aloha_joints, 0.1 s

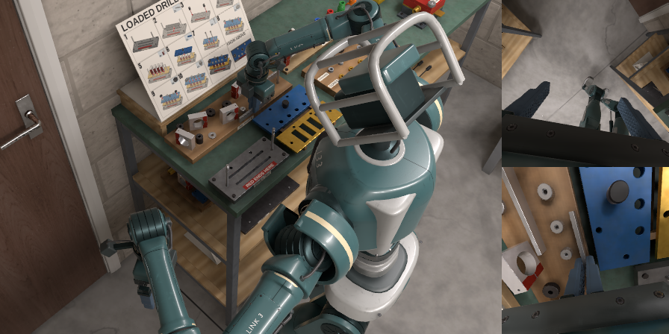R joints 94 49 -115 93 -88 68 -37, 487 -273 43, 1 0 -100, -99 16 -1, 5. L joints 132 94 -121 129 -86 100 -121, 303 383 186, 0 0 -100, 39 -92 0, 110. Torso joints 437. Base. Camera -129 747 1286, 31 -52 -79, -83 -56 4
[2.306, 1.649, -2.118, 2.254, -1.496, 1.747, -2.112, 1.00, 1.648, 0.851, -2.002, 1.623, -1.543, 1.191, -0.654, 0.05, 0.437, 0.000, 0.000, 0.000]

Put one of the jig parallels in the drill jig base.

[2.306, 1.651, -2.118, 2.255, -1.496, 1.748, -2.112, 1.00, 1.666, 0.858, -1.994, 1.638, -1.535, 1.212, -0.650, 0.00, 0.437, 0.000, 0.000, 0.000]
